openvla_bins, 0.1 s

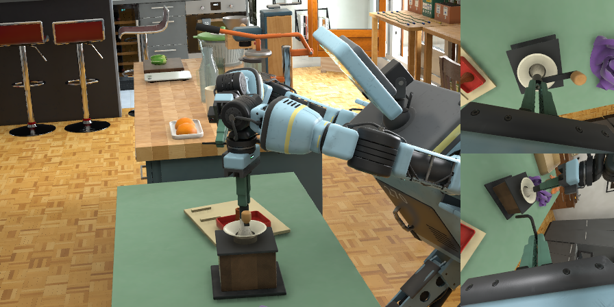R -26 -32 1990, -14 75 -64, -13 -66 -74, 4. L 32 107 1788, 4 95 30, -38 29 -88, 9. Base. Camera 1626, -4 -95 -30

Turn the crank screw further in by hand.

128 128 128 128 128 128 0 128 128 128 130 173 142 0 128 128 128
